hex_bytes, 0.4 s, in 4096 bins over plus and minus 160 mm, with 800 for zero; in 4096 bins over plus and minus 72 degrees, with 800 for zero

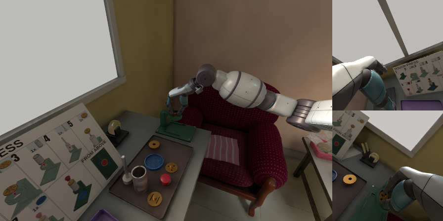R 47 451 709, -7 100 2, -91 -7 40, 16, tips 21 40 153, 34 76 155, 9 77 155. L -278 81 94, 0 100 0, 99 0 -14, 119, tips 22 14 152, 30 -130 154, 6 -130 154. Camera 584, -1 53 85, 100 1 0

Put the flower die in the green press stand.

A9B8156F181880C727BBE7FD7FF7F4800854800800849802804801800800800800000800800800800800800800800800
